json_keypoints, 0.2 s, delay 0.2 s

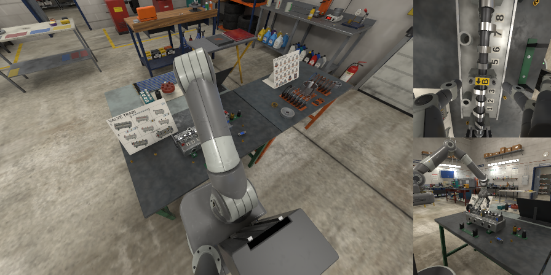R 606 -153 208, 1 0 -100, -99 -11 -1, 88, tips 0 -57 176, 30 123 159, 0 55 178, -30 124 157. Base. Head -26 55. Camera 5 125 959, 52 -25 -82, -44 -90 0
{"arm": {"points": [605.7, -153.0, 328.5, 660.1, -146.8, 208.8, 552.7, -158.7, 208.2], "thumb": [0.0, -56.6, 176.1], "index": [30.3, 123.1, 158.5], "middle": [0.0, 54.7, 178.3], "ring": [-30.3, 124.2, 157.2]}, "base": [0.0, 0.0, 0.000], "head": [-0.459, 0.957]}

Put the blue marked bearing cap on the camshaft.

{"arm": {"points": [605.7, -153.6, 333.2, 659.8, -147.3, 213.3, 552.1, -159.3, 213.1], "thumb": [0.0, -57.4, 176.2], "index": [30.3, 124.9, 156.6], "middle": [0.0, 55.3, 178.4], "ring": [-30.3, 124.2, 157.3]}, "base": [-0.1, 0.0, 0.000], "head": [-0.457, 0.958]}
